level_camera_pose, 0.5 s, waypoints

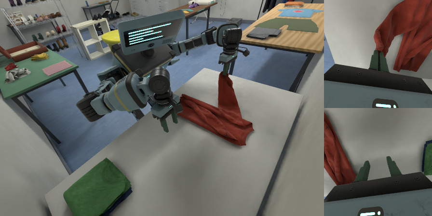R -19 472 406, 10 99 -9, -68 0 -73, 49. L 326 491 797, 0 100 0, -76 0 -65, 3. Base. Camera 669, -8 67 73, 99 12 0
R495618352510599491432500427049 L581623449500600500424500435003 B500500500

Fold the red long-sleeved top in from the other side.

L566613440500600500412500453004
